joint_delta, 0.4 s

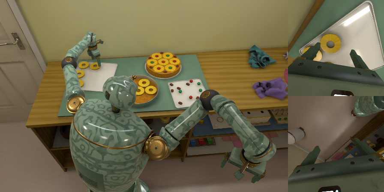R joints 142 19 54 104 7 129 -4, 179 -570 266, 1 0 -100, 0 100 0, 110. L joints 128 55 -114 49 -112 111 -66, 609 550 79, 0 0 -100, -39 -92 0, 97. Torso joints 148. Base. Camera -276 -423 1078, 57 35 -75, 51 -86 -2

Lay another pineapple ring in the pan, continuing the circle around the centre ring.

L466493502446514474438501 B500500500
